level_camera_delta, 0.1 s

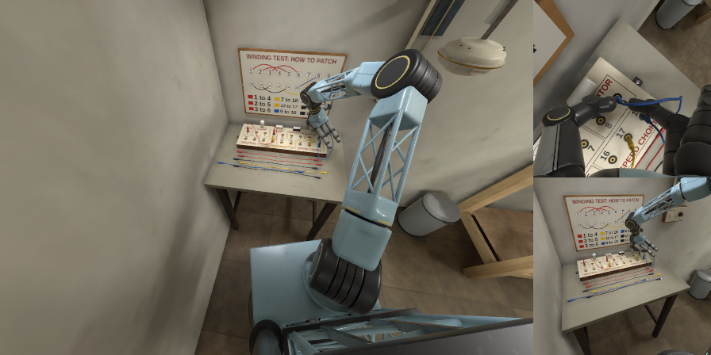R 324 715 840, 39 92 3, 42 -15 -90, 17, tips 0 -21 158, 30 125 157, 0 19 160, -30 124 157. Base. Camera 786, 0 81 59, 100 0 0

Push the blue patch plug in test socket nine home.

R499500500500500500499t500500500i500500500m500500500r500500500 B500500500
